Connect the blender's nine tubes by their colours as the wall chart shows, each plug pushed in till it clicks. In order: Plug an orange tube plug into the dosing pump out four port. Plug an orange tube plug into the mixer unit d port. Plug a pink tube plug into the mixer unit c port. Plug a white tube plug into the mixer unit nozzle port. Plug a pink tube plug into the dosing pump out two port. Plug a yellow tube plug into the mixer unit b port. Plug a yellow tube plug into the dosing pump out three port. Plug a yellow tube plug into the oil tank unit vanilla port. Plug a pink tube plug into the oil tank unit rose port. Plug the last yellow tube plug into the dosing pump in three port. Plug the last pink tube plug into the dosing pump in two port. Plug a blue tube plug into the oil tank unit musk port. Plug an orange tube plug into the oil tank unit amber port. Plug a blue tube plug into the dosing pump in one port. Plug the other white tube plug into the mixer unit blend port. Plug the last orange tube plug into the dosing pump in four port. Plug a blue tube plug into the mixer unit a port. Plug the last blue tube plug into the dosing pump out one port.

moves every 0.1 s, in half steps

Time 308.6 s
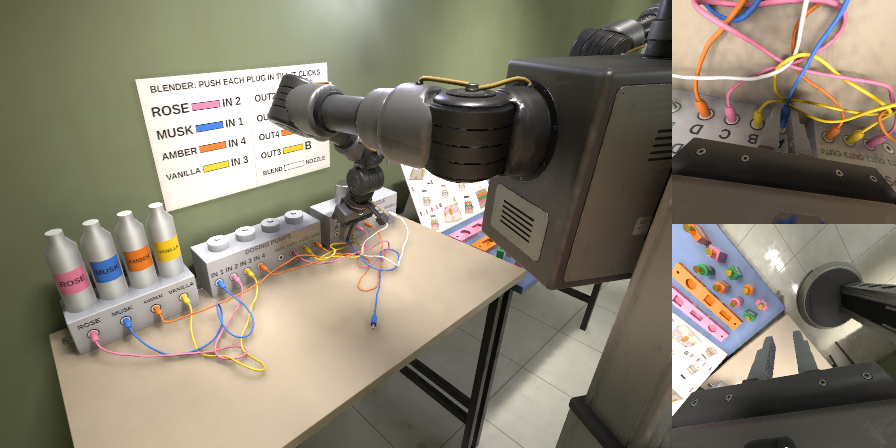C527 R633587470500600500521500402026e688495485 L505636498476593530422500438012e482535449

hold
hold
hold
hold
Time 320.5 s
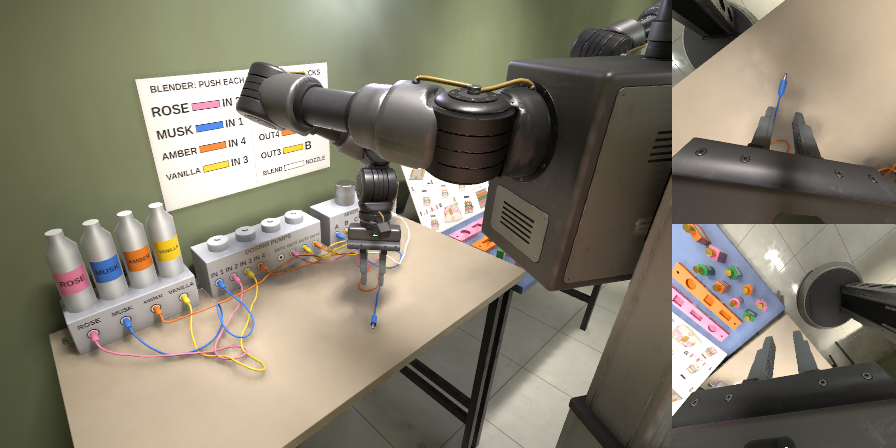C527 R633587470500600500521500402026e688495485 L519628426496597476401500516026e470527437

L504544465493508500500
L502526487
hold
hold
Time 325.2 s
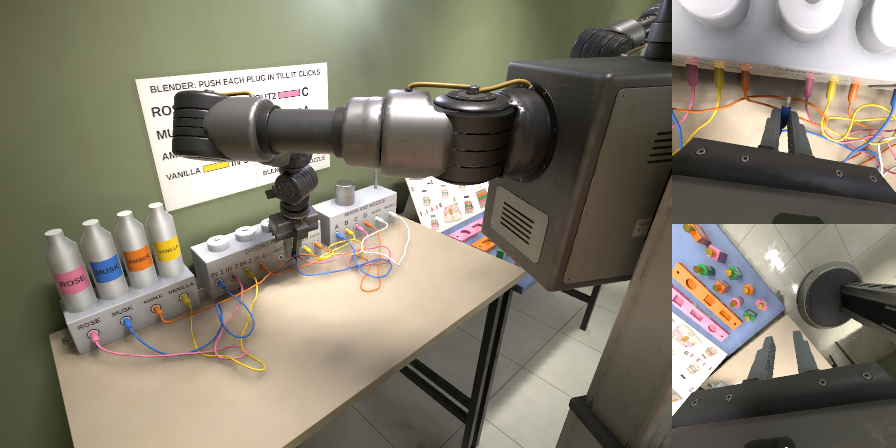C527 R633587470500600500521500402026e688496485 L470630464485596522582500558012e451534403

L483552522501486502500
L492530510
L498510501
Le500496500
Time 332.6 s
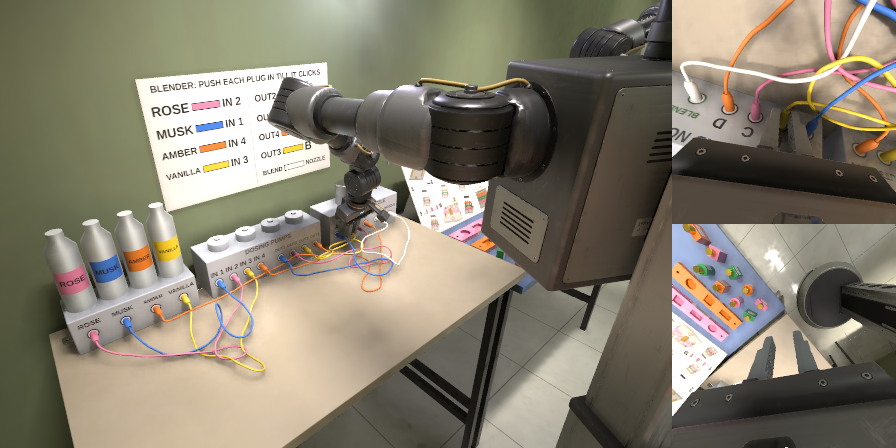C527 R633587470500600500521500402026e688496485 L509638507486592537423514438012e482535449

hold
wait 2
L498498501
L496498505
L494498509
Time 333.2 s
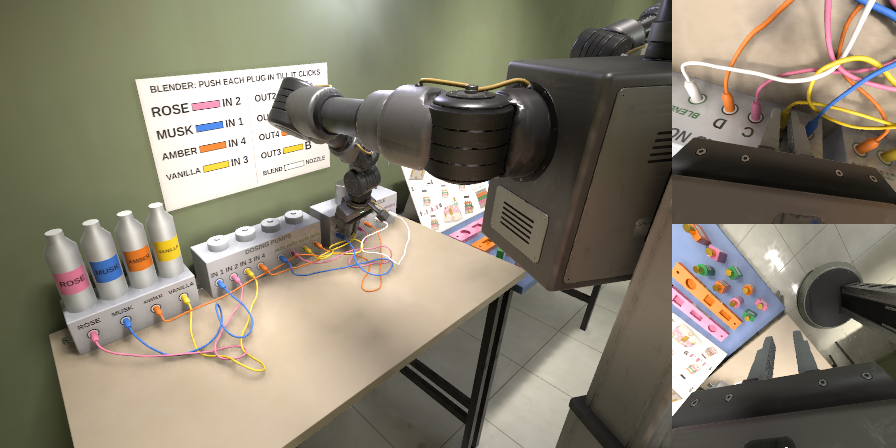C527 R633587470500600500521500402026e688496485 L509638507487592537423514438012e482535449

L489498513
L488500514
hold
hold
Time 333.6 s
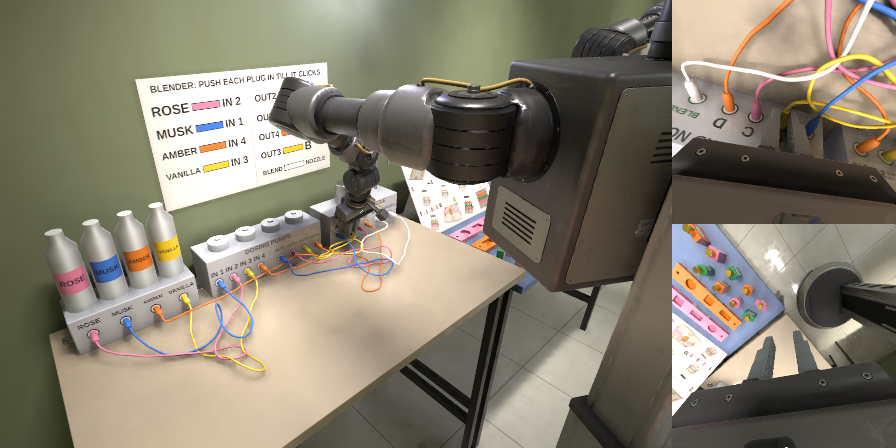C527 R634587469500600500521500402026e688496485 L509637507488592536423514438011e482536449

L492500507
L498500501
L501500497
L504498495
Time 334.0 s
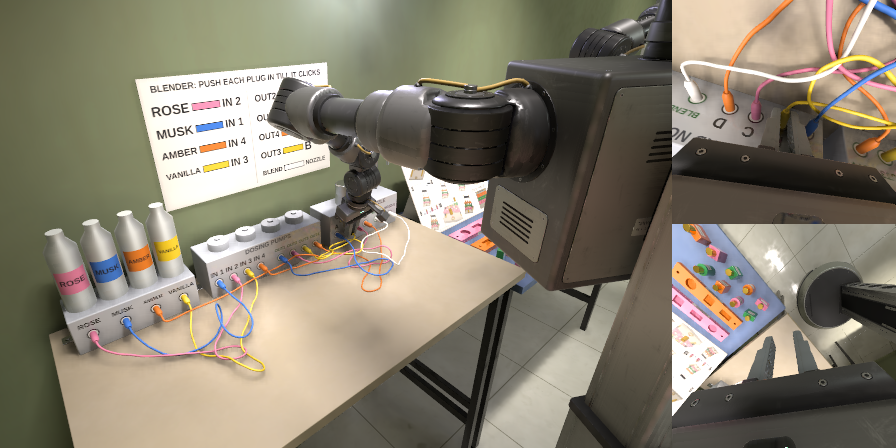C527 R633587470500600500521500402026e688496485 L509638507487592537423514438011e482536449

hold
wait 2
L501498497499500498510
L500498500
L500498500500500500500
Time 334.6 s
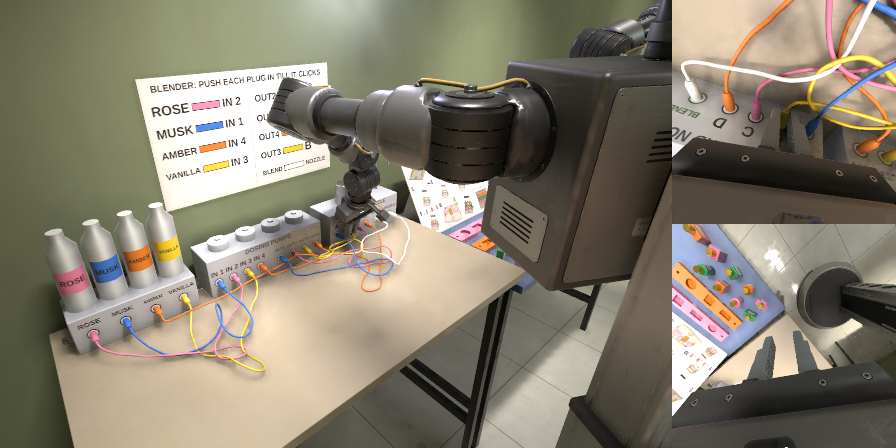C527 R633587470500600500521500402026e688496485 L509638507487592537423514438015e481536448

L500494500
L502474496
L505446492500500500504
L511418484497500499500e492438491
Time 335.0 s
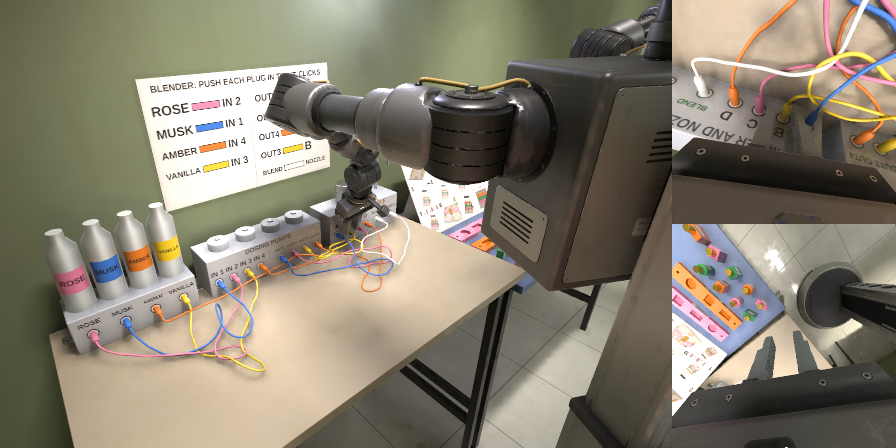C527 R633587470500600500521500402026e688496485 L510632507487592538423514438025e480532448

L517402474496500500534e499422494
L527404456492500502500
L536416440489500502500
L545440424487502501500
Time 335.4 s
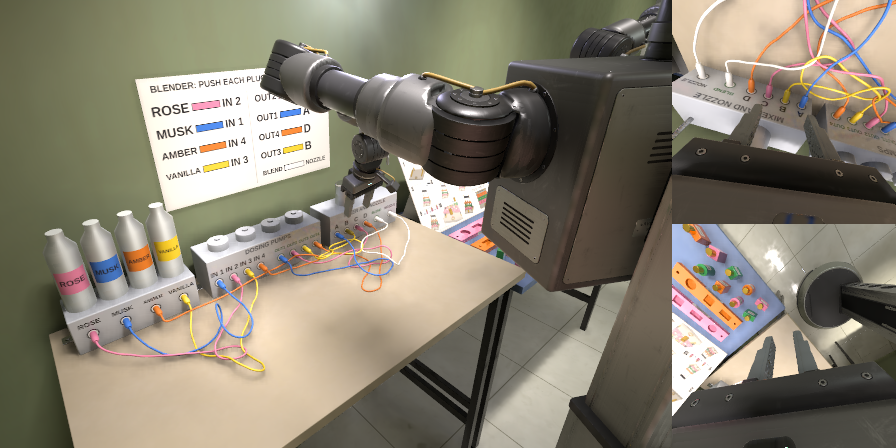C527 R633587470500600500521500402026e688496485 L515613498486593533423511438059e480517446

L550458413484502500500
L552474408482500501500
L549482412483500503500e536468520
L541488428485500502500e535474519
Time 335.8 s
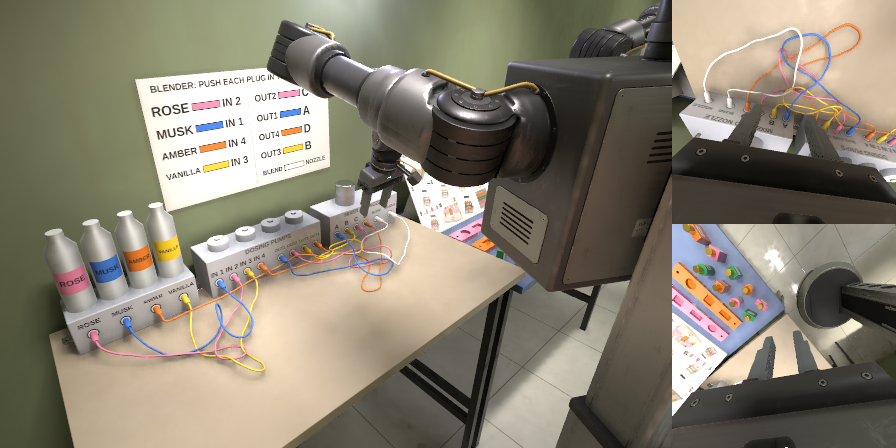C527 R633587470500600500521500402026e688496485 L525606480486596524422504438059e485510448

L528492450489500502500
L514498473
hold
L501502497497500499500
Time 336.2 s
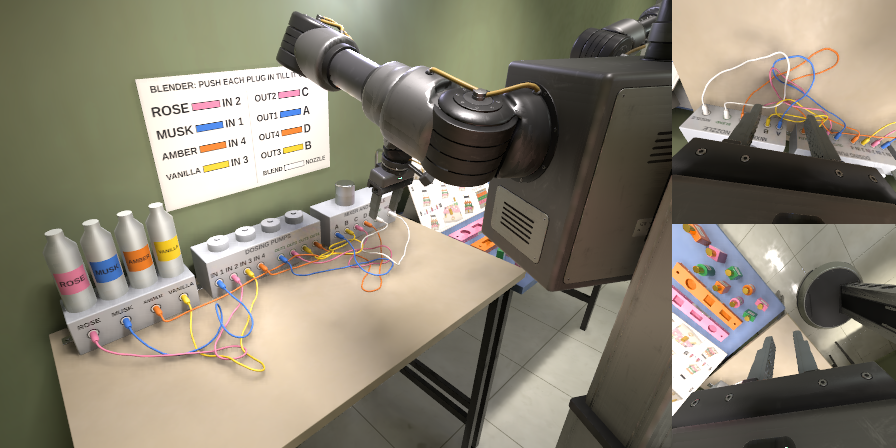C527 R633587470500600500521500402026e688496485 L529605473485597520422500437059e488508450

hold
hold
hold
hold
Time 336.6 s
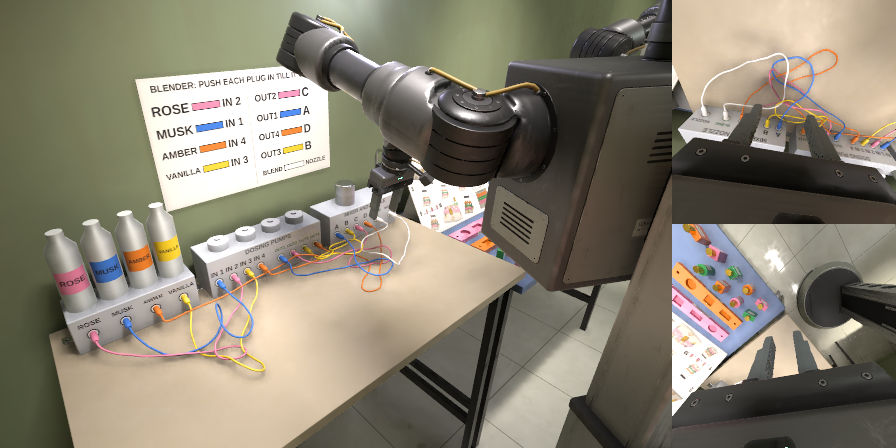C527 R633587470500600500521500402026e688496485 L529605473485597519422500438059e488508450

hold
hold
hold
hold
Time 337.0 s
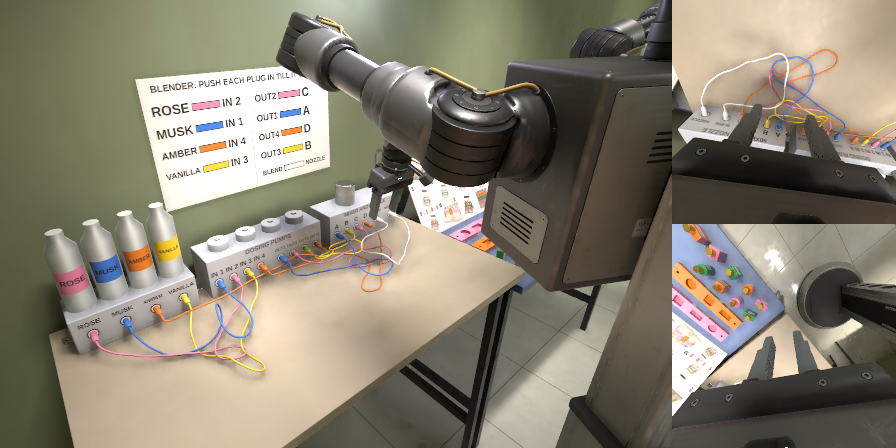C527 R633587470500600500521500402026e688496485 L529605473485597519422500438059e488508450

hold
hold
hold
hold
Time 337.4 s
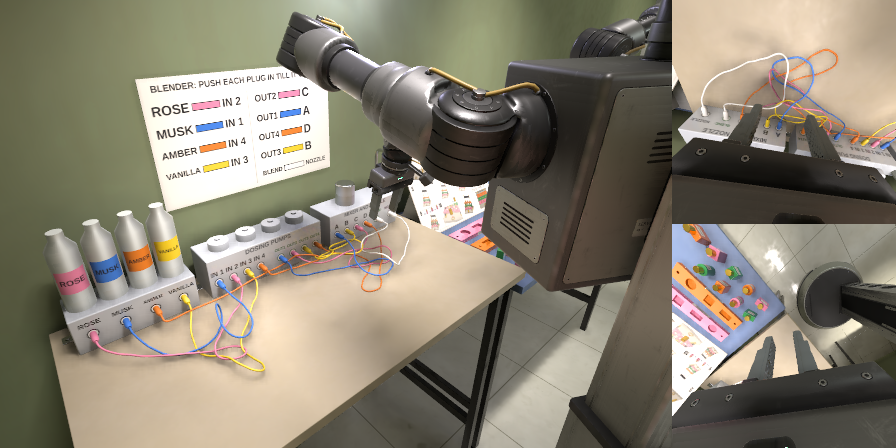C527 R633587470500600500521500402026e688496485 L529605473485597519422500438059e488508450

done
